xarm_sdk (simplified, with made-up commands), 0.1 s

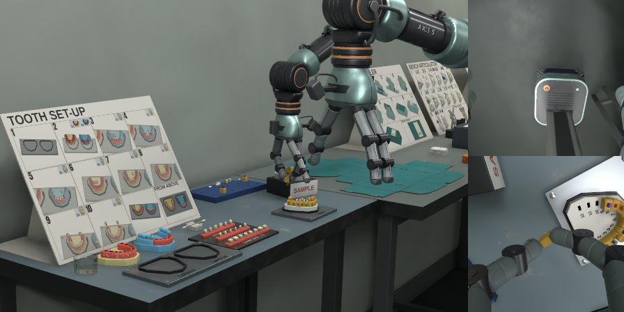R 232 -431 897, 0 0 -100, 6 100 0, 52, tips 0 -12 144, 12 12 144, -12 102 129. L 572 144 1061, 0 0 -100, 0 -100 0, 126, tips 0 75 145, 12 -74 147, -12 -74 147. Base. Camera 1363 995 1293, -56 -81 -19, -83 56 2
right.set_servo_cartesian([232.0, -431.1, 897.2, -179.8, 0.0, 176.6])
right.set_gripper_position(352)
right.move_thumb(0.0, -12.5, 144.3)
right.move_index(11.5, 11.7, 144.4)
right.move_middle(-11.5, 102.0, 129.2)
left.set_servo_cartesian([572.3, 144.3, 1060.7, -179.9, 0.1, 0.0])
left.set_gripper_position(850)
left.move_thumb(0.0, 75.1, 145.4)
left.move_index(11.5, -74.1, 146.5)
left.move_middle(-11.5, -74.1, 146.5)
base.move(0.0, 0.0, 0.0)

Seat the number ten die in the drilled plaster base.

right.set_servo_cartesian([224.3, -406.9, 897.6, -180.1, -0.2, 201.1])
right.set_gripper_position(332)
right.move_thumb(0.0, -11.2, 143.9)
right.move_index(11.5, 10.1, 143.8)
right.move_middle(-11.5, 102.0, 129.3)
left.set_servo_cartesian([572.4, 144.0, 1060.6, -180.0, 0.1, 0.0])
base.move(0.1, 0.0, 0.0)
